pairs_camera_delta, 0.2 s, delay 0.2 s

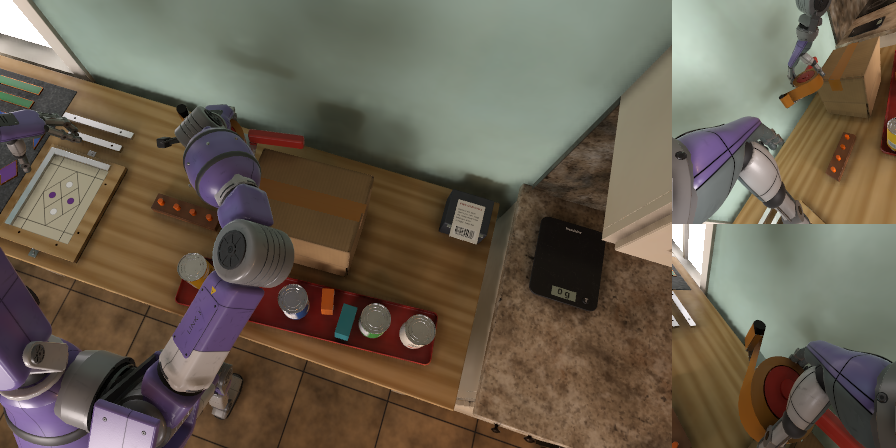R -267 -195 1037, 1 37 93, -4 -93 37, 96, tips 16 -11 123, 21 108 121, 5 106 126, -12 100 122. L -611 -154 956, -1 34 94, -76 61 -23, 96, tips 15 12 123, 21 -106 124, 4 -106 125, -12 -107 122. Base. Camera 1219, 1 -34 -94

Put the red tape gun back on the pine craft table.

R: position x=+0 y=+0 z=-2 rotation rx=+0.1 ry=+0.1 rz=+0.0 grip=-10 thumb thumb_x=-3 thumb_y=+36 thumb_z=+1 index index_x=-2 index_y=-27 index_z=+5 middle middle_x=+1 middle_y=-27 middle_z=-1 ring ring_x=+1 ring_y=-8 ring_z=+1 | L: position x=+0 y=+0 z=+0 rotation rx=+0.0 ry=-0.1 rz=+0.1 thumb thumb_x=+0 thumb_y=+0 thumb_z=+0 index index_x=+0 index_y=-1 index_z=-1 ring ring_x=+0 ring_y=+1 ring_z=-1 | base forward=+0 left=+61 turn_left=-0.4
